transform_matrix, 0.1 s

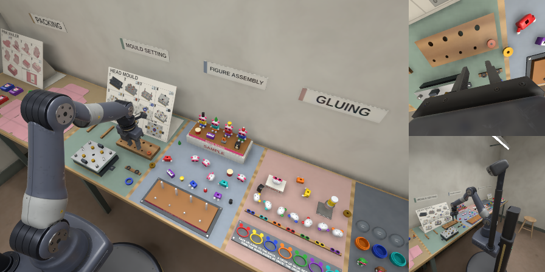R 542 75 895, -1 0 -100, -3 -100 0, 40. Base. Camera 48 -525 1736, 61 29 -74, 43 -90 0
matrix: 1.000 -0.029 -0.006 0.542 -0.029 -1.000 0.003 0.075 -0.007 -0.003 -1.000 0.895; gripper: 0.040
base: 0.000 0.000 0.000

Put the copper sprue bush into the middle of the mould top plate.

matrix: 1.000 -0.030 -0.004 0.562 -0.030 -1.000 -0.001 0.040 -0.004 0.001 -1.000 0.881
